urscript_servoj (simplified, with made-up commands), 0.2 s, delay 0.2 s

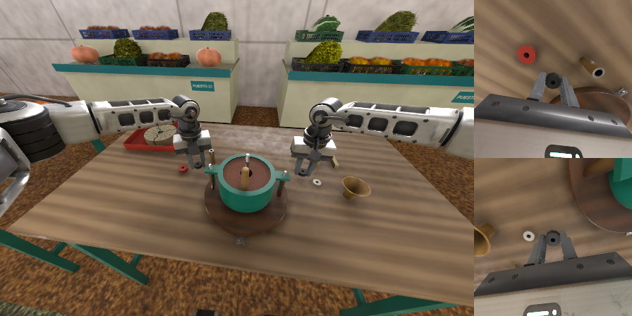R joints 93 38 -102 86 -87 79 -126, 504 -192 56, 1 0 -100, 12 99 0, 27. L joints 90 31 -100 76 -88 80 64, 529 171 46, 0 0 -100, 33 -94 0, 28. Torso joints 376. Base. Head 3 41. Camera 124 5 437, 75 5 -66, 6 -100 0
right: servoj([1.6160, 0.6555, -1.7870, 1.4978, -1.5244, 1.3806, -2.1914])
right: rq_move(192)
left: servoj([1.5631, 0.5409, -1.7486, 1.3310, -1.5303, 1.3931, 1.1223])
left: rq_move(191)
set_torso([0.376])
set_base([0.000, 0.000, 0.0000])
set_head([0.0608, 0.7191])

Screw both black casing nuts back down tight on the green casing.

right: servoj([1.6857, 0.6595, -1.7438, 1.5684, -1.4798, 1.4663, -2.4335])
right: rq_move(255)
left: servoj([1.6308, 0.5570, -1.7529, 1.4347, -1.4978, 1.4266, 1.4885])
left: rq_move(255)
set_base([0.000, 0.000, 0.0001])
